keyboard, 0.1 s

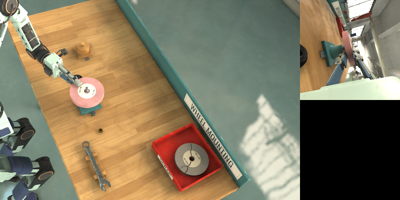R -171 1229 852, 77 -1 -64, -1 -100 0, 20. Camera 1324, 11 83 54, 99 -13 0

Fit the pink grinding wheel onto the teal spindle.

> z26
